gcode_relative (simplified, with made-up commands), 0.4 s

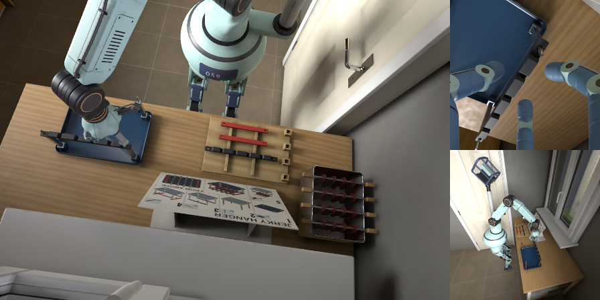R 439 -267 215, 0 0 -100, 100 1 0, 47, tips 0 -33 147, 27 16 146, -27 16 146. Base. Camera 689 14 993, -32 6 -95, -14 99 10

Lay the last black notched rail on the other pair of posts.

G91 G1 X-14.0 Y88.8 Z-22.9 A0.0 B0.0 C0.0 S47.5
